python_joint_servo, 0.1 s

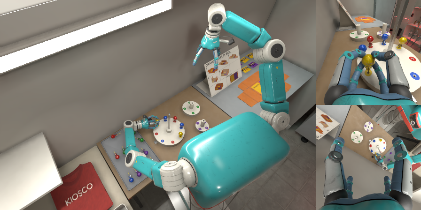R joints 138 42 -88 60 134 -115 -36, 402 -116 617, 0 0 -100, 0 100 0, 126, tips 0 -73 123, 72 0 123, 0 72 123, -72 0 123. L joints 40 27 -32 50 124 -81 33, 498 131 95, -13 -97 -21, -73 -5 68, 23, tips 0 18 123, 18 0 122, 0 -18 123, -18 0 123. Torso joints 502. Base. Camera -134 410 1163, 56 -26 -79, -45 -89 -3
right.servo_j([2.405, 0.734, -1.537, 1.045, 2.347, -2.009, -0.628])
right.gripper.move(0.126)
right.move_thumb(0.000, -0.073, 0.123)
right.move_index(0.072, 0.000, 0.123)
right.move_middle(0.000, 0.072, 0.123)
right.move_ring(-0.072, 0.000, 0.123)
left.servo_j([0.699, 0.480, -0.565, 0.869, 2.162, -1.416, 0.577])
left.gripper.move(0.023)
left.move_thumb(0.000, 0.018, 0.123)
left.move_index(0.018, 0.000, 0.122)
left.move_middle(0.000, -0.018, 0.123)
left.move_ring(-0.018, 0.000, 0.123)
torso.move(0.502)
base.move(0.000, 0.000, 0.000)

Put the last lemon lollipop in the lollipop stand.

left.servo_j([0.702, 0.470, -0.566, 0.843, 2.159, -1.422, 0.559])
left.gripper.move(0.008)
left.move_thumb(0.000, 0.005, 0.117)
left.move_index(0.000, 0.000, 0.113)
left.move_middle(0.000, 0.001, 0.114)
left.move_ring(-0.001, 0.000, 0.114)
